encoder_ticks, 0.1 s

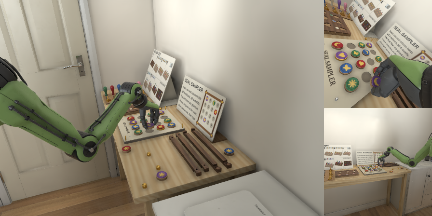R joints 30 2 89 -82 3, 632 -175 67, -1 0 -100, 100 -6 -1, 33, tips 15 21 125, 25 68 126, 6 69 125, -10 43 56. Torso joints 688. Base. Camera -131 -828 561, 74 56 -39, 58 -81 -7
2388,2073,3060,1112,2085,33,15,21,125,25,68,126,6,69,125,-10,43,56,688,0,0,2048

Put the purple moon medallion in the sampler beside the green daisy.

2427,2047,2987,1147,2046,18,16,37,122,23,61,124,6,63,123,-10,42,56,688,0,0,2048
